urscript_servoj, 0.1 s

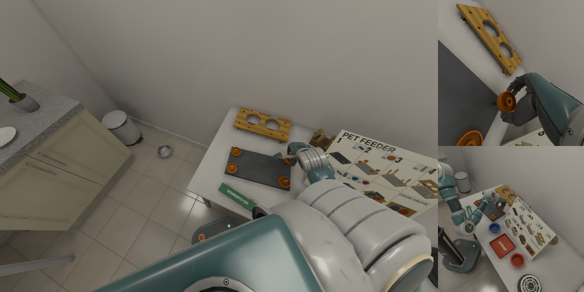R joints -39 25 31 124 14 -64 22, 278 -455 93, -9 -16 -98, 86 -51 1, 46, tips 15 14 124, 24 75 125, 6 75 125, -10 42 56, -22 41 51. Torso joints 841. Base. Camera 112 -28 726, 47 -17 -86, -35 -94 0
servoj([-0.6753, 0.4372, 0.5452, 2.1622, 0.2425, -1.1195, 0.3896])
rq_move(133)
set_thumb([0.015, 0.014, 0.124])
set_index([0.024, 0.075, 0.125])
set_middle([0.006, 0.075, 0.125])
set_ring([-0.010, 0.042, 0.056])
set_little([-0.022, 0.041, 0.051])
set_torso([0.841])
set_base([0.000, 0.000, 0.0000])

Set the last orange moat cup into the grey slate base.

servoj([-0.6816, 0.4289, 0.5300, 2.1393, 0.2455, -1.0867, 0.3778])
rq_move(172)
set_thumb([0.016, 0.034, 0.121])
set_index([0.023, 0.065, 0.123])
set_middle([0.006, 0.066, 0.122])
set_ring([-0.011, 0.042, 0.056])
set_little([-0.021, 0.041, 0.051])
set_base([0.000, 0.000, 0.0002])
